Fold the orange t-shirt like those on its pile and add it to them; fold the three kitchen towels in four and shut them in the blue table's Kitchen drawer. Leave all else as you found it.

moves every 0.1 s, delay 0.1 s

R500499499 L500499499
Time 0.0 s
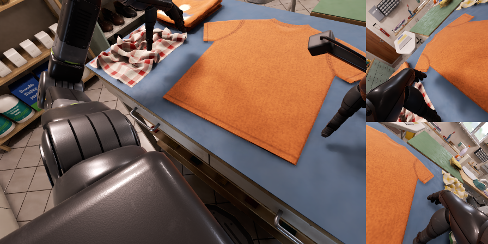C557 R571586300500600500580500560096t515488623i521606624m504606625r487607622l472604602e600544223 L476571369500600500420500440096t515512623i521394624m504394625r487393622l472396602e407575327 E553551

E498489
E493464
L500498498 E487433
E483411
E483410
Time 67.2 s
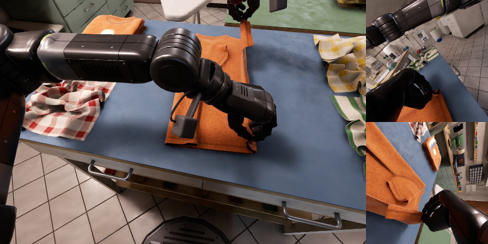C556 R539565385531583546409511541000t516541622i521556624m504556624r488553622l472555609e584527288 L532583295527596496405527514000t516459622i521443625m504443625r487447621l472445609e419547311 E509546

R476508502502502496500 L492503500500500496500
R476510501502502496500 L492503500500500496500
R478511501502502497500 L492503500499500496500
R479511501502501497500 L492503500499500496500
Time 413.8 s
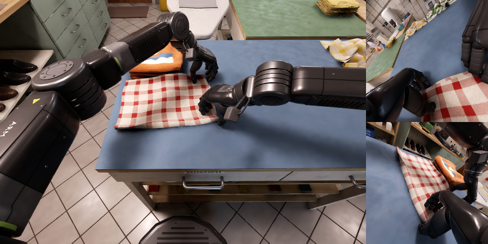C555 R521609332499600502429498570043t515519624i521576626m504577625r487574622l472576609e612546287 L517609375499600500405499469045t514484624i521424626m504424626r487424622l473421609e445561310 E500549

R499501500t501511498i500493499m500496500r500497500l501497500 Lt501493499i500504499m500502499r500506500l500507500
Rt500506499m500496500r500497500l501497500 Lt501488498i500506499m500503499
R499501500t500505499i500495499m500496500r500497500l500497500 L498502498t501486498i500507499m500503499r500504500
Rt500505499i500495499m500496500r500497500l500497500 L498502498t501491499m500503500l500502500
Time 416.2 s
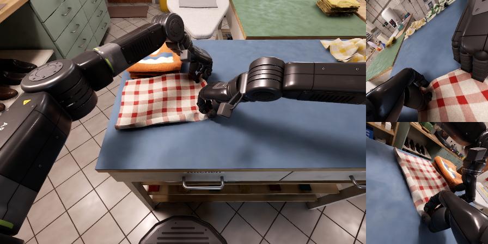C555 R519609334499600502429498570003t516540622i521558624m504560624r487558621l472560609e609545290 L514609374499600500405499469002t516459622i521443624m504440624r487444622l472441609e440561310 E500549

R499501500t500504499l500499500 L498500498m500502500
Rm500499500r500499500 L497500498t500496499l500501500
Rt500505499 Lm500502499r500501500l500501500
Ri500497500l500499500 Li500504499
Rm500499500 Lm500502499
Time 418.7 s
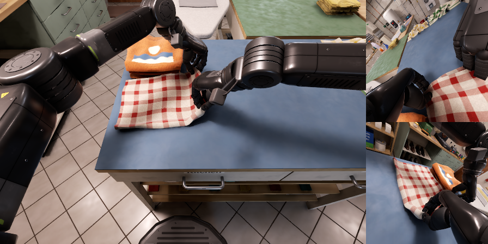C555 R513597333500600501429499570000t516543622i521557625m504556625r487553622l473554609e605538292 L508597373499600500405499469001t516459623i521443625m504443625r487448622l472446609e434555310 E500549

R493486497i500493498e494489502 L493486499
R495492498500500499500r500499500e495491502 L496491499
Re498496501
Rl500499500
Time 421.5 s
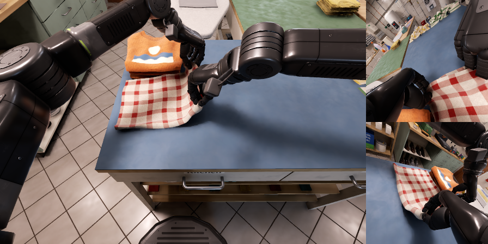C555 R511593332500600500429500570000t516543623i521557625m504555625r487551622l473553609e603535293 L506594373500600500405500469000t516459623i521444625m504443625r487448622l472446609e432553310 E500549

R475478497500500500500 L476478497500501500500
R476479497 L476479496
R476480496 L478479496
R478480496 L479479497500501500500
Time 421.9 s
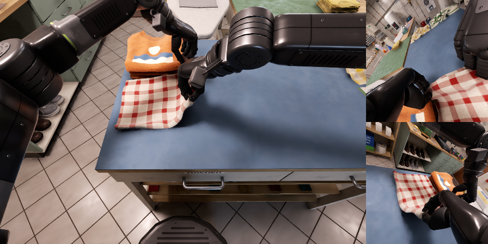C555 R502586332500600500429500570000t516543623i521557625m504555625r487551622l473553609e596531297 L498586373500600500405500470000t516459623i521444625m504443625r487448622l472446609e425550309 E500549

R478479495 L479479496e486489496
R479479495 L480479496
R479480495 L480480495
R479480495e480486504 L481480495500501500500
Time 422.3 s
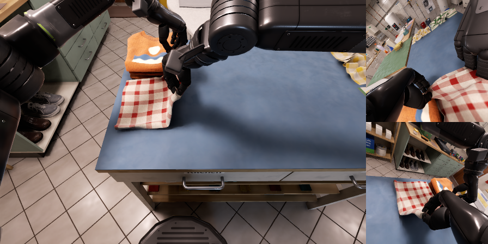C555 R494578330500600500429500570000t516543623i521557625m504555625r487551622l473553609e588526299 L490579372500600500404500470000t516459623i521444625m504443625r487448622l472446609e419547307 E500549

R480480495 L481479495
R481480494 L481480495500501500500
R481480494 L482480494
R481479494 L483480494500501500500
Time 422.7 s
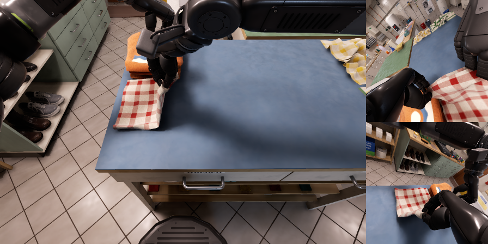C555 R486571329500600500429500570000t516543623i521557625m504555625r487551622l473553609e581521300 L483571370500600500404500472000t516459623i521444625m504443625r487448622l472446609e415544305 E500549

R482480493 L484479493
R483480493 L485480493500501500500
R484480493 L485480493
R484480493 L486480493500501500500e494489497
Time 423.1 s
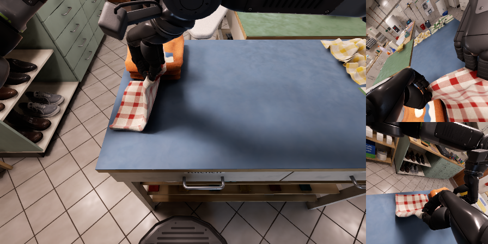C555 R479563327500600500429500571000t516543623i521557625m504555625r487551622l473553609e575517300 L476563368501600501404501473000t516459623i521444625m504443625r487448622l472446609e411541303 E500549

R484480493e484487498 L486480493e493488496
R485481492 L486480493
R486480492 L487479492500501500500
R486481491 L487481492
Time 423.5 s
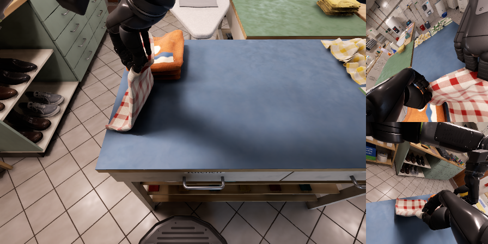C555 R473556324500600500429500570000t516543623i521557625m504555625r487551622l473553609e568512299 L471556365501600501404501473000t516459623i521444625m504443625r487448622l472446609e408537301 E500549

R487480492 L488481492
R487480491 L488480492500501500500
R487480491 L489480491500502501500
R487480490 L489480491
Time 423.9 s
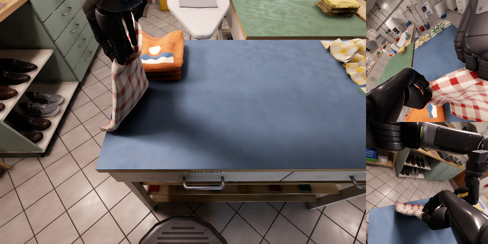C555 R467549321500600500429500570000t516543623i521557625m504555625r487551622l473553609e563508298 L465549363501600501403501475000t516459623i521444625m504443625r487448622l472446609e406534300 E500549

R488481490 L490480490500501500500
R489481490 L490481490499501500500
R489481490 L490480490
R489480489e486488492 L490480490500501500500
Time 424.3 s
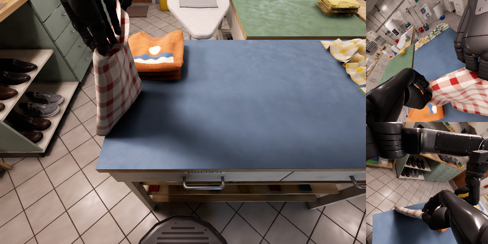C555 R462542318500600500429500570000t516543623i521557625m504555625r487551622l473553609e557505296 L461542359500600500403500476000t516459623i521444625m504443625r487448622l472446609e405531298 E500549

R489481488 L491480489500501500500
R489481488 L491481488500502500500
R490481488 L492481488e496489493
R492481489 L493482490
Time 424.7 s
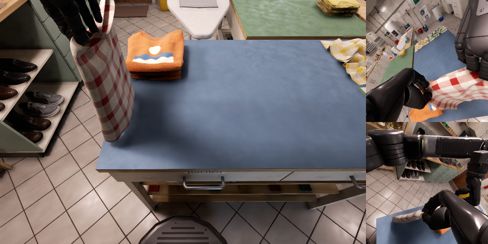C555 R457535314500600500429500570000t516543623i521557625m504555625r487551622l473553609e552501293 L457535355501600500402501478000t516459623i521444625m504443625r487448622l472446609e403528296 E500549

R495488492 L496487493
hold
R501499499
hold
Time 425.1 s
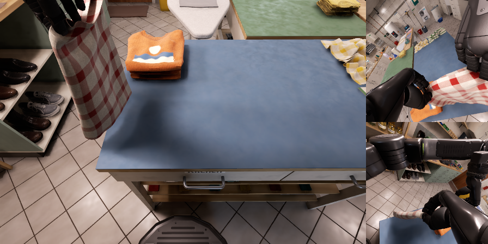C555 R455531312500600500429500570000t516543623i521557625m504555625r487551622l473553609e551499292 L455531353501600500402501478000t516459623i521444625m504443625r487448622l472446609e403525295 E500549

hold
hold
hold
R502498498 L503498498
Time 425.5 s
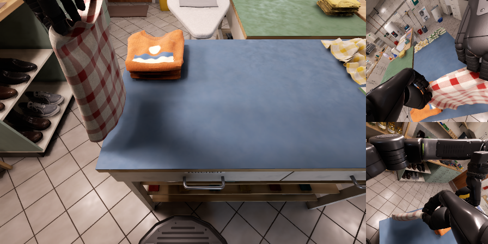C555 R455531312500600500429500570000t516543623i521557625m504555625r487551622l473553609e550499292 L455531353500600500402500478000t516459623i521444625m504443625r487448622l472446609e402525295 E500549

hold
R502499498
R502499498
hold
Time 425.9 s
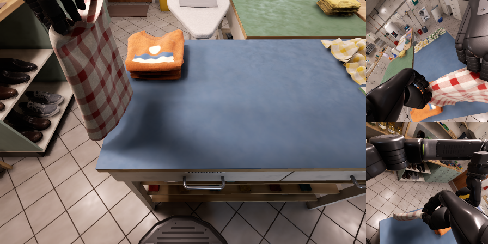C555 R455531312500600500429500570000t516543623i521557625m504555625r487551622l473553609e551499292 L456531353500600500402500478000t516459623i521444625m504443625r487448622l472446609e403525295 E500549

L501499499
hold
hold
hold
